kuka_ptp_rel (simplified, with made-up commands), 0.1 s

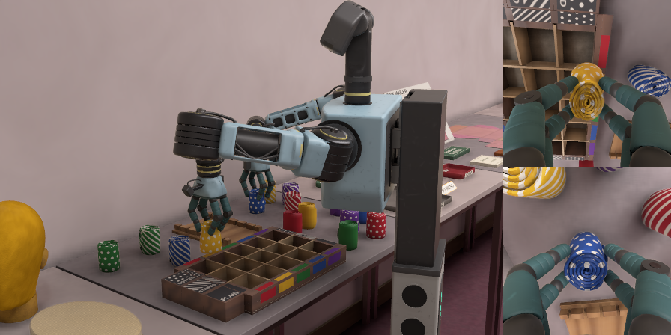R joints 92 75 -108 94 -91 74 46, 454 -429 884, 0 0 -100, -89 46 0, 37, tips 19 -26 131, 19 27 132, -19 27 132, -19 -27 131. L joints 107 38 -111 117 -83 75 58, 398 104 958, 1 0 -100, 95 -31 1, 22, tips 19 21 131, 19 -18 132, -19 -18 131, -19 18 132. Torso joints 706. Base. Camera -239 1597 1536, 32 -91 -25, -94 -33 -2

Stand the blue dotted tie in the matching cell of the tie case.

R: GRIP(26.8)
R: SET_thumb({thumb_x 0.0, thumb_y 2.3, thumb_z 0.0})
R: SET_index({index_x 0.0, index_y -1.2, index_z 0.0})
R: SET_middle({middle_x 0.0, middle_y -1.4, middle_z 0.1})
R: SET_ring({ring_x 0.0, ring_y 1.0, ring_z 0.0})
L: PTP_REL {A1 -1.25, A2 -0.60, A3 -1.07, A4 0.22, A5 -1.88, A6 -1.23, A7 1.12}
L: GRIP(7.2)
